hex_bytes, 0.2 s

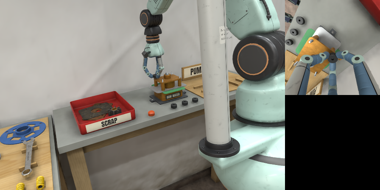R 34 300 964, 1 100 -1, -56 1 83, 19, tips 0 -17 147, 16 9 146, -15 9 146. Base. Camera 408, -3 38 92, 100 9 0

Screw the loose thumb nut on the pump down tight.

7FC7FE7FB80A800DB4F8B800800800800800800800800800800800800
